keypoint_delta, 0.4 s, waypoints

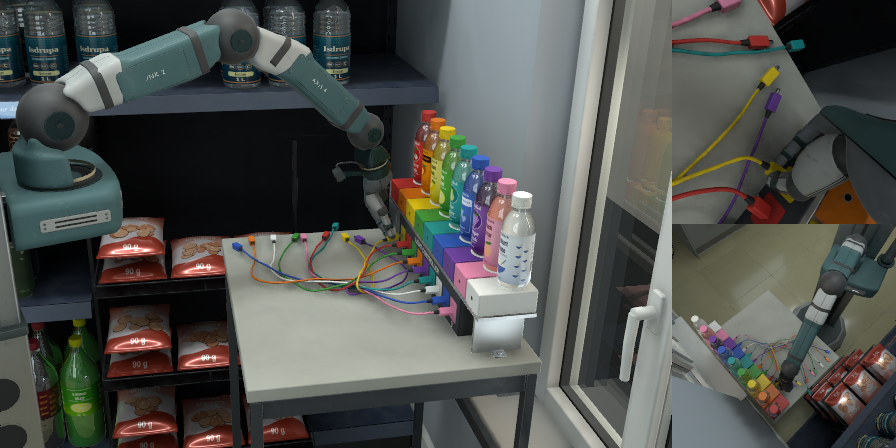R 125 710 1620, 38 80 -46, -6 51 86, 1, tips 14 35 124, 16 59 126, 6 45 62. Base. Camera 752, 1 39 92, 100 -1 0

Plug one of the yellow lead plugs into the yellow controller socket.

R496504497511500507509495499t502508497i501491498m500500501 B500500500
